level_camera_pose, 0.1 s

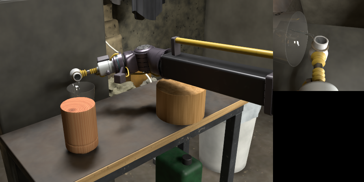R -169 348 869, -97 17 -15, -12 -95 -30, 0. Camera 463, -1 42 91, 100 2 0
R458587467403517485488405470000

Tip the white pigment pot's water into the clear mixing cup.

R458587467403517484494415447000
